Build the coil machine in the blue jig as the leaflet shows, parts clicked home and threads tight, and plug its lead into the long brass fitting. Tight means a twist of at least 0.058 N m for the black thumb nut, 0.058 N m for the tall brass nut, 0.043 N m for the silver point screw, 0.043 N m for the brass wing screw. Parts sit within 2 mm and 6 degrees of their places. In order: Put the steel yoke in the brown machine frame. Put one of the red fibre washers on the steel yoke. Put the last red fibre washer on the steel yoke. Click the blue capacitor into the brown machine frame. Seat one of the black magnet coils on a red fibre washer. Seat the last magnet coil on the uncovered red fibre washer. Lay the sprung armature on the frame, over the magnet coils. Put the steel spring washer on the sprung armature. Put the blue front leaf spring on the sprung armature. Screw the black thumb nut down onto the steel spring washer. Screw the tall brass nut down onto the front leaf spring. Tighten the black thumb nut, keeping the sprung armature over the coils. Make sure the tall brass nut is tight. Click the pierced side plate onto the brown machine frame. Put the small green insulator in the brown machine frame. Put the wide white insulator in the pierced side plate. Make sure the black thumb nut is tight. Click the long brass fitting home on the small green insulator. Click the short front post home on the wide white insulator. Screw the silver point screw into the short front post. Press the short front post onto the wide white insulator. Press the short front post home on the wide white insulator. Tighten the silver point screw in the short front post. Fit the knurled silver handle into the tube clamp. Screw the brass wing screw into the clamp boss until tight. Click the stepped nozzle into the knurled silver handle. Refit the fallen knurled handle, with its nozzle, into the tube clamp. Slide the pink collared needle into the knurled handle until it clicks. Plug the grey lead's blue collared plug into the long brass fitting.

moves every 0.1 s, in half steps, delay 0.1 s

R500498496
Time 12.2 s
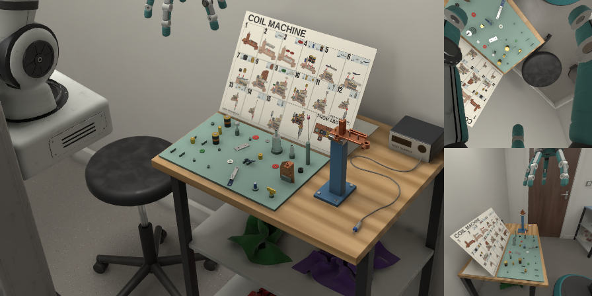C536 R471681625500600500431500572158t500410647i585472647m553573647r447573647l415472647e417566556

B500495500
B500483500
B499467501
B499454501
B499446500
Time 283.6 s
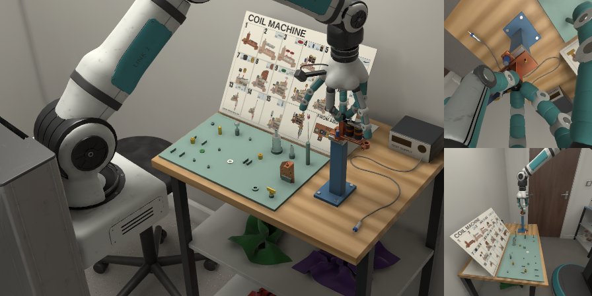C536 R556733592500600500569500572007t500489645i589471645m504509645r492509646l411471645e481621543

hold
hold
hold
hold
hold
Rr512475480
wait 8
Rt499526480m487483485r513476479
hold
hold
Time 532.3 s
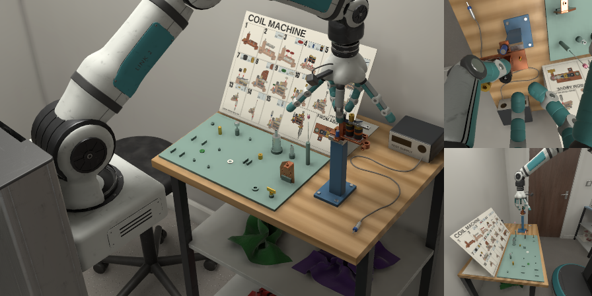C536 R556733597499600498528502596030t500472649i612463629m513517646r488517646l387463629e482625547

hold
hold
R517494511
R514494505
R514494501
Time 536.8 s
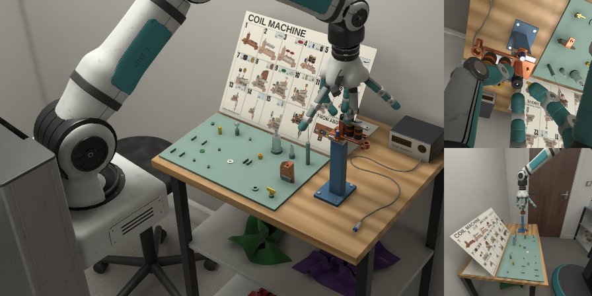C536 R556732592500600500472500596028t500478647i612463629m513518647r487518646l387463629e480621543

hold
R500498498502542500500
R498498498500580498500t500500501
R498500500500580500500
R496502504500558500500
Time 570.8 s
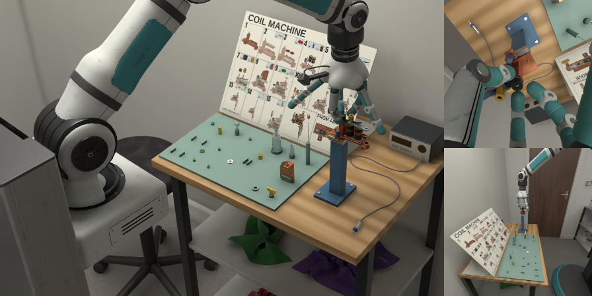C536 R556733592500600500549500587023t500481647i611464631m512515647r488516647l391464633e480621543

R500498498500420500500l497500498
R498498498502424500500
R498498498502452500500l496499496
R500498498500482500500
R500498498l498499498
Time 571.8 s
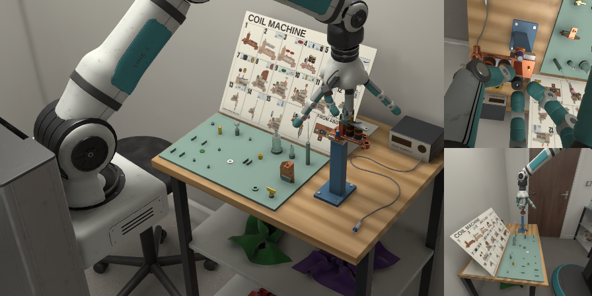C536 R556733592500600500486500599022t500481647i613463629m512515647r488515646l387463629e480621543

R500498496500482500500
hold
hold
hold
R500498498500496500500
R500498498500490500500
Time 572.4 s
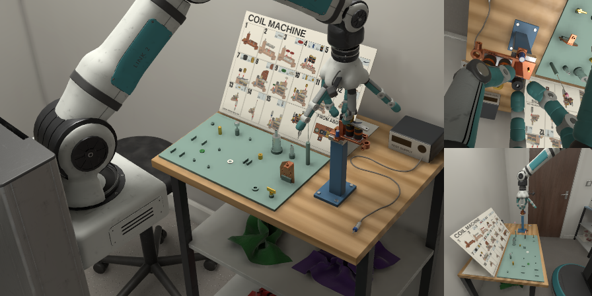C536 R556733592500600500478500598022t500481647i613463629m512515647r488515646l387463629e480621543

R500498498500486500500
R498498498502486500500
R498498498502490500500
R500498498500496500500
Rt500501500
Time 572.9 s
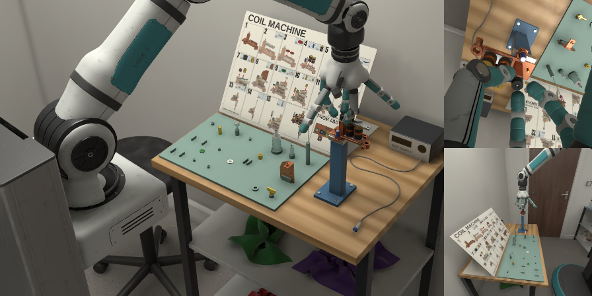C536 R556733592500600501468499595022t500481647i613463629m512515647r488515646l387463629e481621543

hold
hold
R498498498500504500500
R498498498500526500500
R498498498500546500500
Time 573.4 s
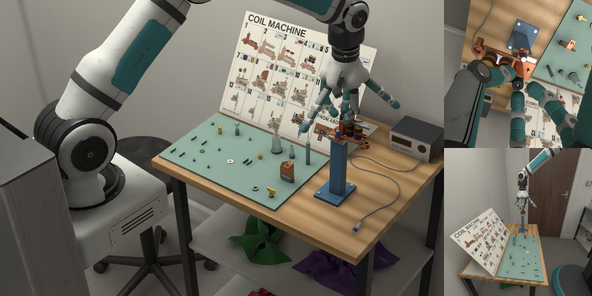C536 R556733592500600500471500596022t500482647i613463629m512515647r488515646l387463629e481621543

R500498498500536500500t500499500
R500498498500514500500
hold
hold
Rt500504500m497497500r502498500
Rt500505500m496496500r503496500
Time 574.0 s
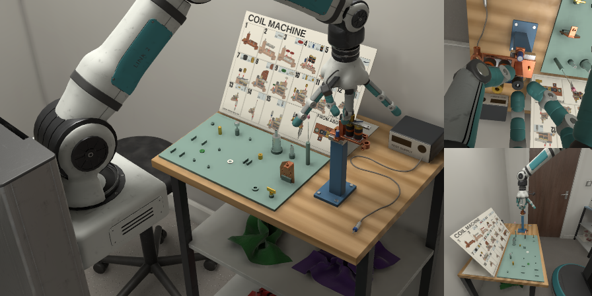C536 R556733592500600500492500600022t500481647i613463629m512515647r488515646l387463629e481621543

Rt500506500m496496500
Rt500506500m496495500r503496500
Rt500506500m497495500r503496500
Rt500500499m496495499r503496500
Rt500504498m498496498r502498499
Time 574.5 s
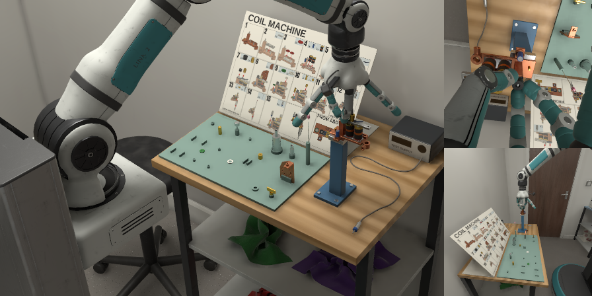C536 R556733592500600500491500600011t500487648i613463629m507511648r492511647l387463629e481621543

Rt500509495i497501503m495493495r504495496l503501502
Rt500515492i494502505m493490492r506492493l506502505
Rt500516491i494502505m492489492r507491493l506502505
R498498498500518500500i494502505l506502505
R498498498500546500500i494502505l506502505
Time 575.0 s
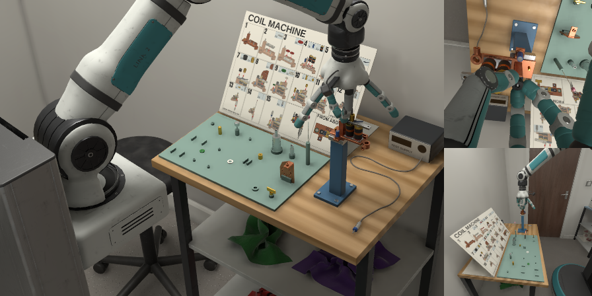C536 R556733592500600500496500600008t500488647i607465634m507509647r492510646l393465634e481621543

R498498498502568500500t500513492i494502505m493490493r506492494l506502505
R500498498502574500500t500514492i494502504m492490493r507491494l506502504
R500498498500576500500i494502504l506502504
R498498498500576500500i494502504m492490492l507502504
R498498498500558500500i494502504m491489492l507502504
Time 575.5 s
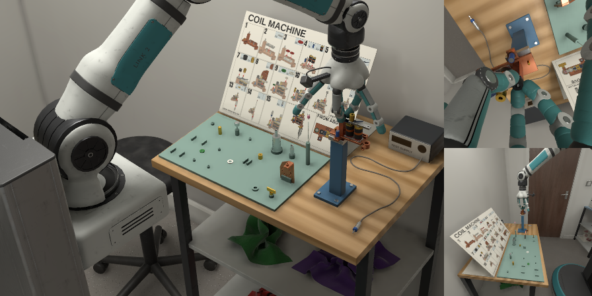C536 R556733592500600500553500585008t500488647i599468640m507509647r492510646l401468640e481621543

R498498498500528500500l507502504
hold
Rt500512493m493491493r506492494l504501502
Rt500510495m494492495r505494496
Rt500505498m497496498r503497498l501500500
Rt500501500m500499500r500499500l498500499
Rt500500499m500500499r499500500
Rt500499499m500500499
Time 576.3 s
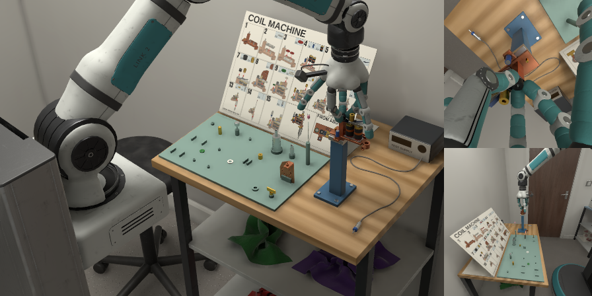C536 R556733592500600500568500573010t500487648i594469644m508510648r492511647l409471644e480621543

R500498498m500501499r500501499
Rt500499500m501501500r499501500
Rt500495500i502500499m503504500r497504500l499499499
Rt500491500i510497493m505506500r495507500l489496493
Ri511497493m504506500r496506500l485495491
Rt500496500i511496492m503504500r498503500l485495490
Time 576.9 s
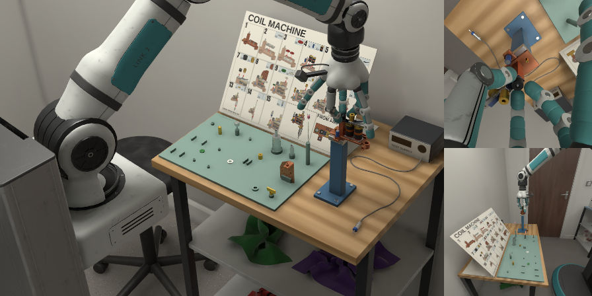C536 R556733592500600500568500573023t500480647i598468641m511515647r488516647l403468641e480621543

Ri510497492r500501500l489496492
Ri505498496l493498494
hold
R498496498i504499497l498499498
R498494498500514500500i504499496
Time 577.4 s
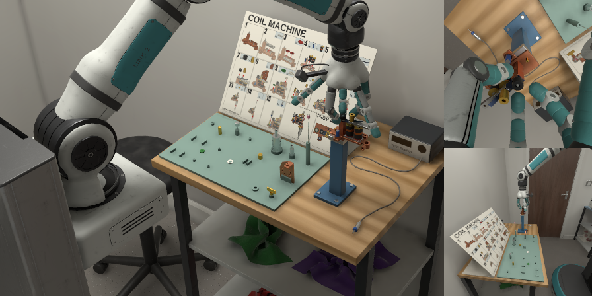C536 R556733592500600500568500573028t500478647i608465633m513518647r487518647l389464631e480621543

R498494498500538500500
R500498498500546500500i503499497l499500499
R500498498500534500500i502499498
R500498498500518500500
R498498498500508500500i504499496
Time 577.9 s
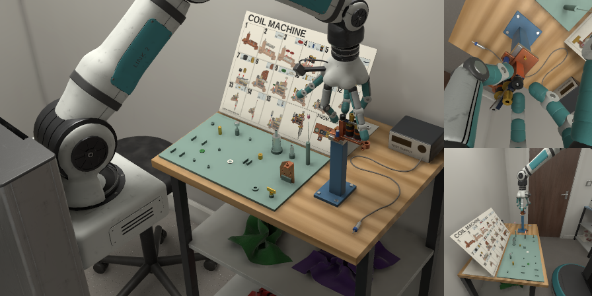C536 R556732592500600500585500553028t500478647i610464632m513518647r487518647l388464630e480621543

Rl498499498
hold
R500498498r499500500
R500498498500478500500l499500499
R500498498500438500500
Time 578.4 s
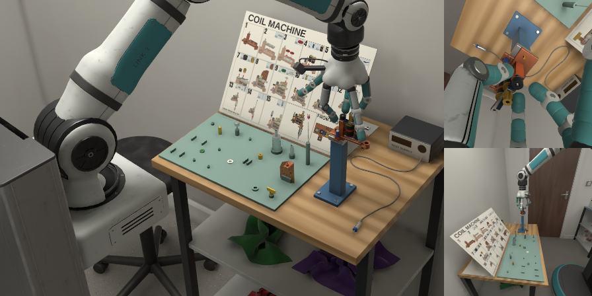C536 R556732592500600500586500551028t500478647i610465632m513518647r487518647l387463629e480621543

R500498498500408500500
R500498498502398500500
R498498498502398500500l498499498
R498498496500398500500
R498498498500420500500
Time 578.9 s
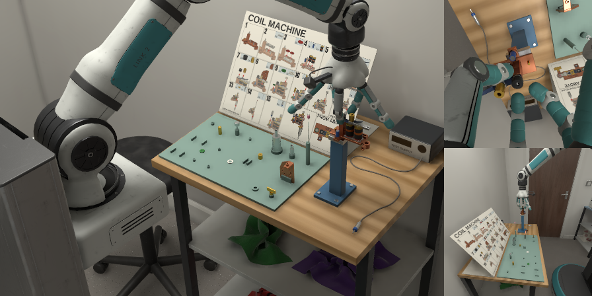C536 R556732592500600501528499596029t500478647i610465632m513518647r487518647l389464631e480621543

R500498498500460500500l500500499
hold
hold
Rl496499497
R498500498t500503500i502499497m498498500r502497500l496499497
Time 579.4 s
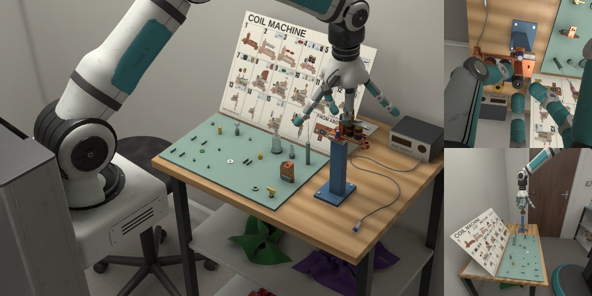C536 R556732592500600500491500600029t500478647i610465632m513518647r487518647l391464632e481621543

R498502498t500505498i502499498m497496498r502497499l497499497
Rt500502500i503499497m499498500r501499500
Rt500501500i502499498r501499500l499500499
Ri504499496
hold
hold
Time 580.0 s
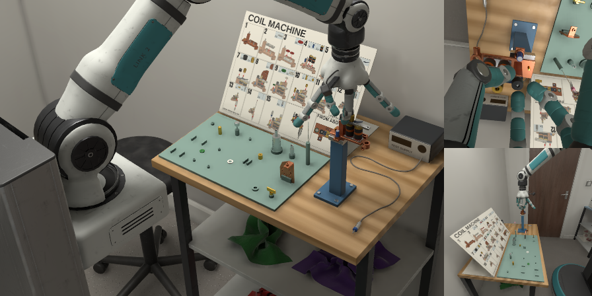C536 R556733592500600500492500600023t500481647i611464631m512516647r489515647l389464631e481621543

Rt500504500i502499497m497497500r502497500l499499498
Rt500505500m496495500r503496500
Rt500506500r503496500
Rt500506500m496495499r503496500
Rt500506500m496495499r503496500
Rt500500499m496495499
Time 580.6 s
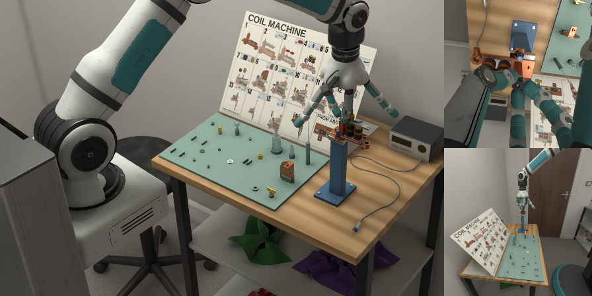C536 R556733592500600500492500600011t500487648i609465633m507511647r492511648l391464633e481621543

Rt500505496m498496497r503497497
Rt500511493i501499499m495493494r506493494l498500499
R500500498t500517490i498500501m492490491r508489491l502501502
Rt500517490i496501504m492489492r508489492l505502504
R500498498500518500500i495502504l507502505
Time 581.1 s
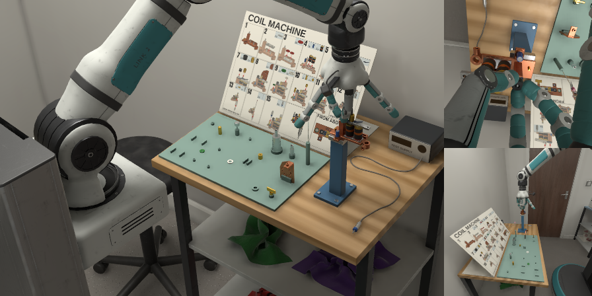C536 R556733592500600500492500600008t500488646i605465636m507509646r492510646l393465634e481621543

R500498498500554498500i496502503l506502505
R498498500500578498500t500515491i496502503l506502504
R498496500500586500500i495502503m491490492l506502504
R500498498502568500500
R500498498502534500500i496501502m491490492l504501502
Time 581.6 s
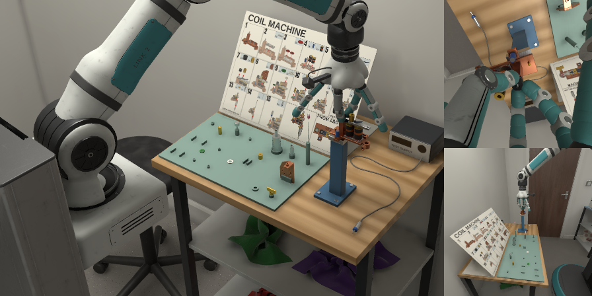C536 R556733592500600500550500587008t500488646i598468641m508509646r493510646l402468641e480621543

Ri495501503l504501502
Ri495501503l504501502
Ri495501502l504501502
R498498498500508500500
R498498498500524500500i498501501m490490492l503501501
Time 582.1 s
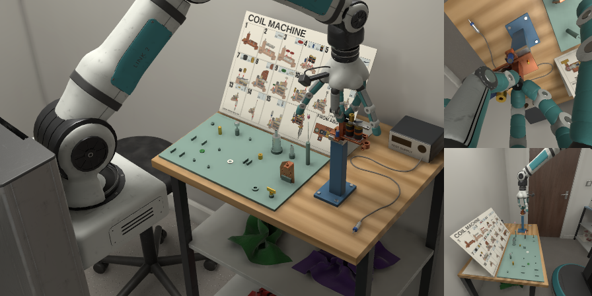C536 R556733592500600501554499584008t500488646i592470644m507509646r493510646l407470644e480621543

R498498498500526500500i498501501l503501501
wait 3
Rt500508496m495495496r504494496
Rt500499500m500499500r500499500
Rm500501500r500501500
R500498498m500501500
Rt500500499m500501499r500501499
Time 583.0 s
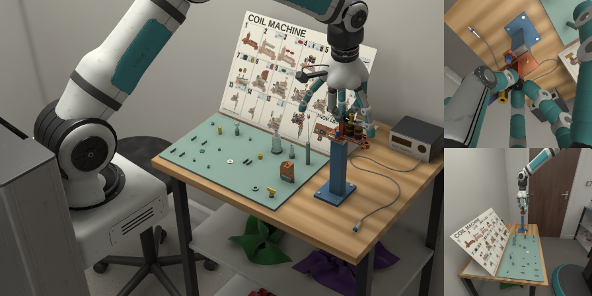C536 R556733592500600500564499577012t500487647i590471645m508511647r492512647l411471645e480621543

Rt500499499m501501499r499501499
Rt500495500i502499499m503504500r497504500l498499499
Rt500494500i512496493m503505500r497504500l489496494
Rt500496500i516495491m502504500l484495491
Ri515495490m501502500r499501500l484495490
R498498498500478500500i512496491l488496491
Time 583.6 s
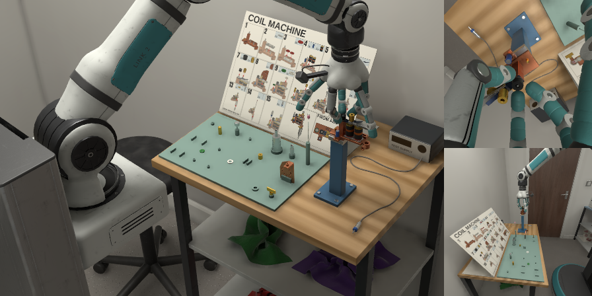C536 R556733592500600500564499577021t500481646i599468640m511515646r489515646l402468640e480621543

R498498498500436500500i505499496l492498493
R498498498500404500500i504499496l494499495
R500498498500394500500i504499496l496499497
R500498498500418500500
R500498498500460500500i502499498
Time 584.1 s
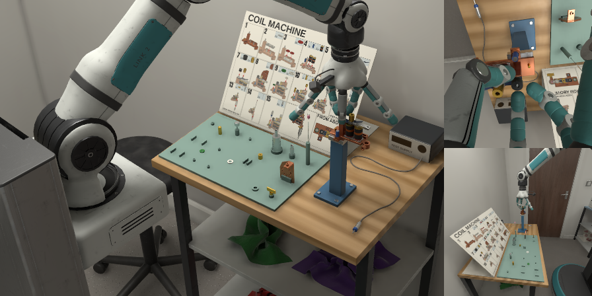C536 R556733592500600500502500600022t500481646i608465634m511515646r489515646l387464629e481621543

hold
Rl498499498
hold
Rt500503500i505498495m499498500r502498500l499500498
Rt500504500m498497500r503497500
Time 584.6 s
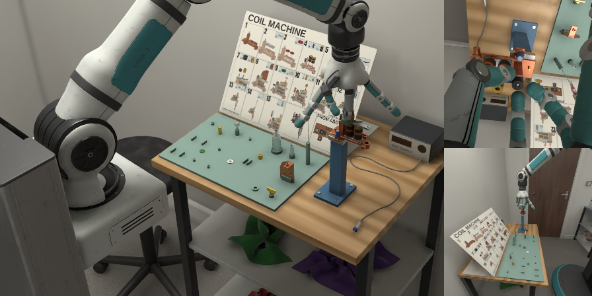C536 R556733592500600500492500600022t500481646i607465634m511515646r489515646l387463629e481621543

Rt500504500m498496500r503497500
Rt500504500m497496500r503496500
Rt500504500m497496500r502496500
Rt500504500m497496500r502496500
Rt500499500m497496500r503496500
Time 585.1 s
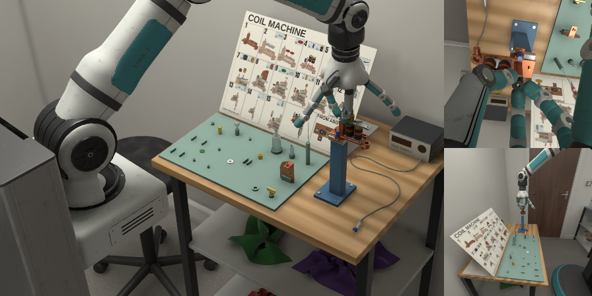C536 R556733592500600500492500600011t500486647i609464633m508511647r492511647l388464629e481621543

Rt500510494i503499497m495493495r505493495l500500501
Rt500520486i500501500m490486488r510486488l502500503
Rt500527480i497501502m486481482r514481482l505501504
R498498498500514500500t500526481i495502504m486482484r514482484l506502505
R498496498500542500500i496501503l506502505
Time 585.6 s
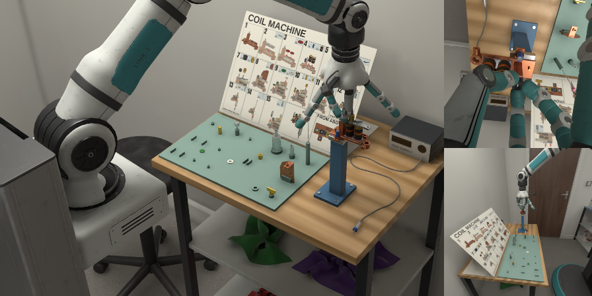C536 R556733592500600500496500600007t500488645i603467638m507508646r493509646l392465633e481621543

R498496498500562500500t500524483i498501501r514483485l506502505
R498496498500568500500l506502505
R498496498500552500500i501500499l506502504
R498496498500526500500l506502504
Ri503499498l506502504
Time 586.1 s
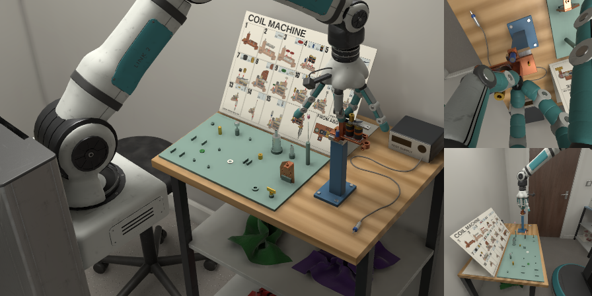C536 R556733592500600500540500591007t500488645i596469642m507509646r493509646l399467639e481621543

Rl507502504
Rm486483485l507502504
R498496498500508500500
R498496498500526498500l504502502
R498496498500528498500
